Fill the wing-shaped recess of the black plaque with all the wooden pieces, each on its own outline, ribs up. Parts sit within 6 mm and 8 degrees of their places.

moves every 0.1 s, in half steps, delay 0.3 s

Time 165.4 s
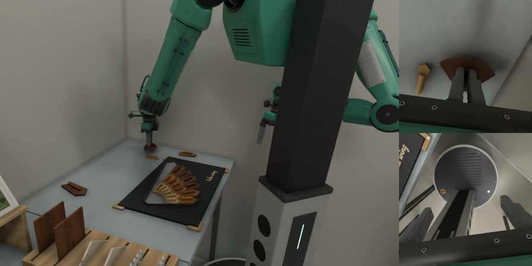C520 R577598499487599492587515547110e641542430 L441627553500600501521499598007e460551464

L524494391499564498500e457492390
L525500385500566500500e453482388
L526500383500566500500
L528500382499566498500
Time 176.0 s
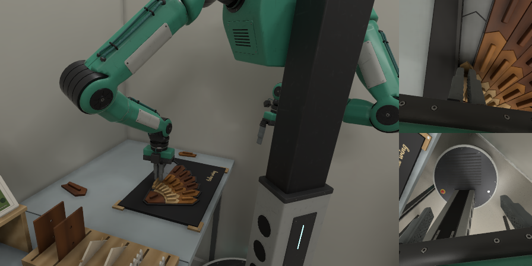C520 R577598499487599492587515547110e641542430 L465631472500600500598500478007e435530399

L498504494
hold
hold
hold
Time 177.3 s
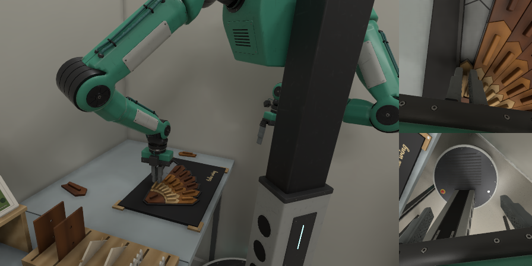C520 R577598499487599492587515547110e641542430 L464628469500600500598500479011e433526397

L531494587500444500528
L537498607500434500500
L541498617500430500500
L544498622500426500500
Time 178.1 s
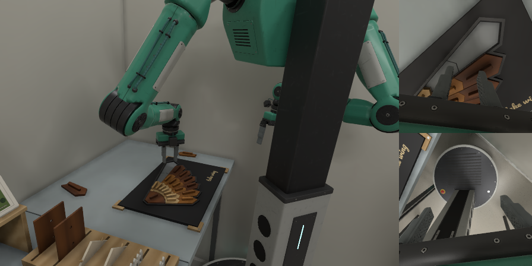C520 R577598499487599492587515547110e641542430 L475623504501600500585499552039e459553419

L538500609500432500500
L535506597500440500500e567512592
L527516573501456502500e547504572
L516524547503476501500
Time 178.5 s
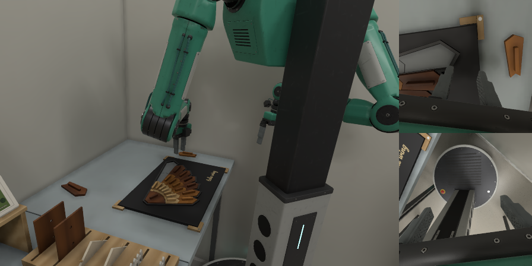C520 R577598499487599492587515547110e641542430 L484623533501600499541500591039e478561441

L509520525503490501500
hold
hold
L501498497500500500500
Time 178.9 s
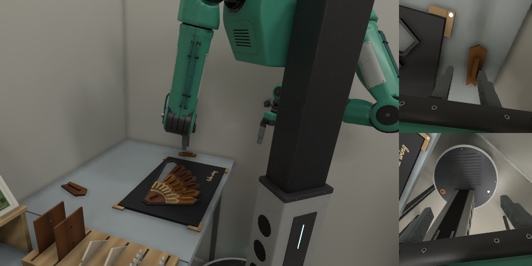C520 R577598499487599492587515547110e641542430 L487627544501600500520500598039e485561453

L501500497
hold
hold
hold
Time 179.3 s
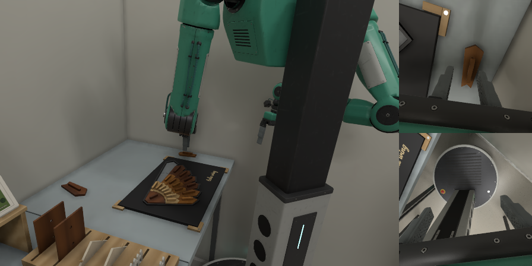C520 R577598499487599492587515547110e641542430 L488628545500600500519500598039e486561453

L498498497
hold
hold
hold
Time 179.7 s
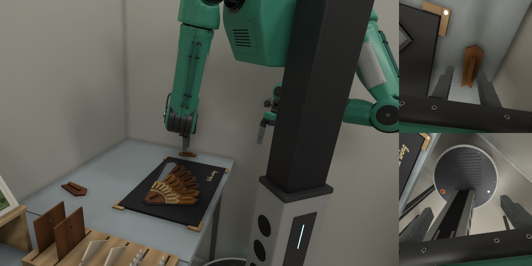C520 R577598499487599492587515547110e641542430 L487628545500600500519500598039e485561453

L502514499
L504528499500502500500
L504534499
L502528499
L501516497
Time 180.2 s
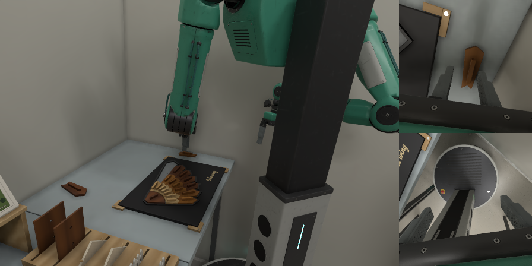C520 R577598499487599492587515547110e641542430 L488631545500600500520500598039e486561454

hold
hold
L500498500500500500461
L500498500
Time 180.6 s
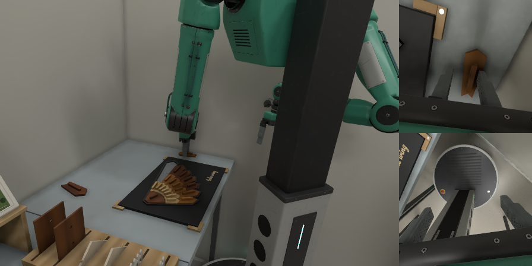C520 R577598499487599492587515547110e641542430 L488635545500600499520500598039e486561454

hold
hold
hold
L501498497
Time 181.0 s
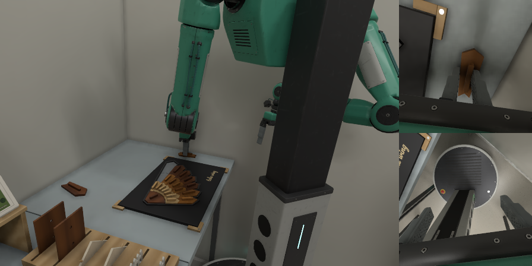C520 R577598499487599492587515547110e641542430 L488635545500600499520501598007e486561455

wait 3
L500482500503500501506
L501464497503502501500
L496454486500510500500
L490452473497520499500
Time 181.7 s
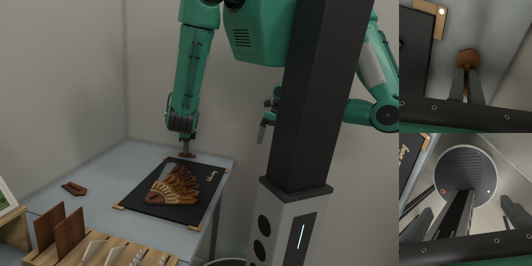C520 R577598499487599492587515547110e641542430 L488635545500600500520500598007e486561454

L483460452500538500500
L476472430500558500500e430492433
L466486408500574500500e410482418
L459494393499584498500e400470410
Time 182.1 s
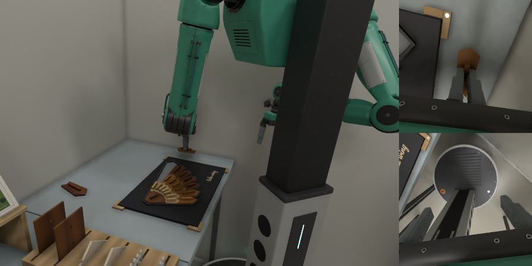C520 R577598499487599492587515547110e641542430 L486625541500600500531500595007e481561447

L459500386499586498500e399458408
L458500389499588498500
L460500392500586500500
L460500392500586500500
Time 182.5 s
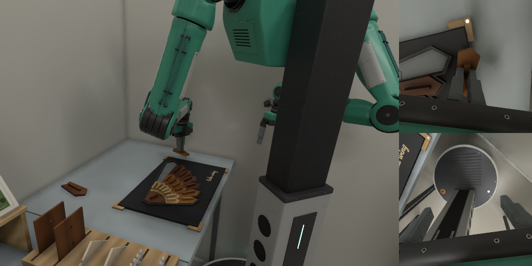C520 R577598499487599492587515547110e641542430 L479622521500600500577500564007e461555428

L467506402500576500500
L471512416499564498500
L482520443500540500500
L490524466498522501500
